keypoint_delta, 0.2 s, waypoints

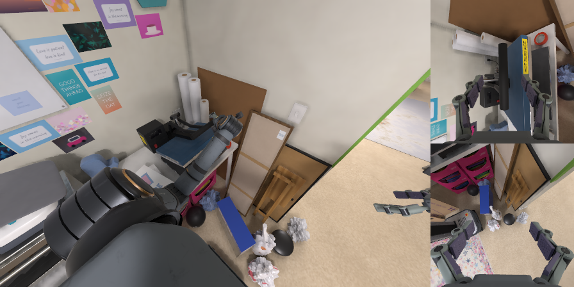R 556 469 189, -25 87 43, 92 7 38, 106. L 2 457 574, -23 57 79, 49 76 -42, 78. Camera 873, 0 72 69, 100 0 0

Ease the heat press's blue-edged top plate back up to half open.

R500500500 L501500500500499499500499499
